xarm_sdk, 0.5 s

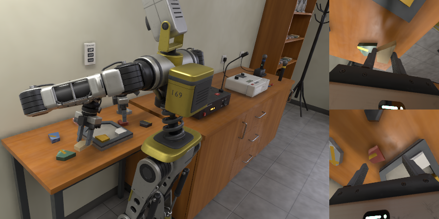R 357 -85 872, -5 -8 -100, -84 54 0, 92. L 285 225 878, -4 29 -96, -99 -14 0, 39. Base. Camera -509 835 1502, 50 -76 -41, -80 -58 11
right.set_servo_cartesian([357.0, -84.7, 871.9, -179.9, -5.4, -122.4])
right.set_gripper_position(712)
left.set_servo_cartesian([284.7, 225.1, 878.0, -179.9, 16.8, -81.7])
left.set_gripper_position(301)
base.move(0.0, 0.0, 0.0)

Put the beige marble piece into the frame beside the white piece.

right.set_servo_cartesian([418.4, -159.0, 871.4, -179.9, 6.8, -141.1])
left.set_servo_cartesian([306.8, 154.7, 877.7, -179.4, 16.8, -59.6])
left.set_gripper_position(0)
base.move(-0.2, 0.0, 0.0)
